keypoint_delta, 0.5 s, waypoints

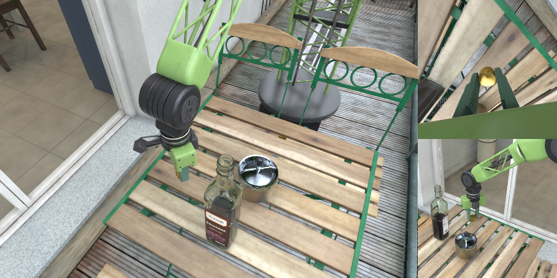R -76 581 400, 1 100 0, -42 0 91, 31. Camera 1327, -1 75 66, 100 1 0

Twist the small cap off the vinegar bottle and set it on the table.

R500543501487499527513499471
